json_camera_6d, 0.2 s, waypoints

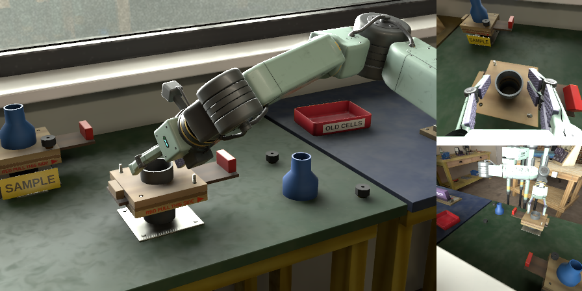R -100 24 1023, -47 34 82, 79 -26 56, 72. Camera 542, -2 -92 -40
{"arm": {"position": [-0.100, 0.024, 1.023], "rotation": [-0.402, -0.904, 0.144, 0.786, -0.261, 0.561], "gripper": 0.072}}

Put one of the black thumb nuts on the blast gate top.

{"arm": {"position": [-0.094, 0.006, 1.012], "rotation": [-0.426, -0.893, 0.147, 0.767, -0.270, 0.582], "gripper": 0.072}}
